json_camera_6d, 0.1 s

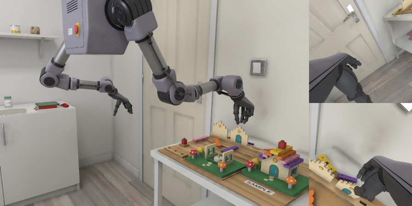R 429 91 1178, -1 98 18, 81 -10 57, 22, tips 15 28 124, 22 65 125, 5 66 125, -11 40 66, -27 38 59. L -203 64 1516, -2 98 19, -81 10 -58, 96, tips 15 12 123, 26 -105 124, 5 -106 125, -16 -106 122, -40 -102 103. Base. Camera 1237, 1 -98 -18
{"right": {"position": [0.429, 0.091, 1.178], "rotation": [-0.581, -0.153, 0.799, 0.814, -0.098, 0.573], "gripper": 0.022, "thumb": [0.015, 0.028, 0.124], "index": [0.022, 0.065, 0.125], "middle": [0.005, 0.066, 0.125], "ring": [-0.011, 0.040, 0.066], "little": [-0.027, 0.038, 0.059]}, "left": {"position": [-0.203, 0.064, 1.516], "rotation": [0.592, 0.162, -0.790, -0.806, 0.100, -0.583], "gripper": 0.096, "thumb": [0.015, 0.012, 0.123], "index": [0.026, -0.105, 0.124], "middle": [0.005, -0.106, 0.125], "ring": [-0.016, -0.106, 0.122], "little": [-0.040, -0.102, 0.103]}, "base": [0.000, 0.000, 0.000]}

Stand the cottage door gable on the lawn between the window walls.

{"right": {"position": [0.428, 0.104, 1.180], "rotation": [-0.581, -0.157, 0.799, 0.814, -0.096, 0.573], "gripper": 0.022, "thumb": [0.015, 0.028, 0.124], "index": [0.022, 0.065, 0.125], "middle": [0.005, 0.066, 0.125], "ring": [-0.011, 0.040, 0.066], "little": [-0.027, 0.038, 0.059]}, "left": {"position": [-0.203, 0.064, 1.516], "rotation": [0.592, 0.162, -0.790, -0.806, 0.100, -0.583], "gripper": 0.096, "thumb": [0.015, 0.012, 0.123], "index": [0.026, -0.105, 0.124], "middle": [0.005, -0.106, 0.125], "ring": [-0.016, -0.106, 0.122], "little": [-0.040, -0.102, 0.103]}, "base": [0.000, 0.000, 0.000]}
